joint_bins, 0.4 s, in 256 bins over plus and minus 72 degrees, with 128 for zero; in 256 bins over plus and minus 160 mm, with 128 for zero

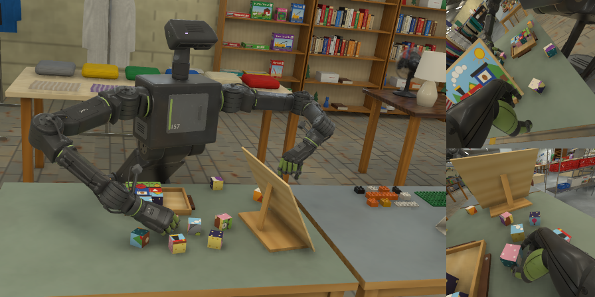R joints 71 70 -97 99 142 -45 -30, 388 -206 25, -44 54 -72, 78 63 0, 22, tips 15 20 124, 15 72 125, 6 44 72, -10 41 64, -22 39 58. L joints 81 78 -83 108 122 -74 -70, 366 293 105, -1 0 -100, 9 100 0, 34, tips 15 -13 124, 15 -80 125, 6 -44 74, -10 -40 66, -21 -39 59. Torso joints 322. Base. Camera 1544 -841 742, -77 54 -33, 54 83 11

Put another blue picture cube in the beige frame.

156 134 109 159 61 145 180 21 128 128 128 128 128 128 128 128 128 128 128 128 128 128 128 128 128 128 128 128 128 128 90 128 128 128 128 128 128 128 128 128 128 128 128 128 128 128 128 128 128 128
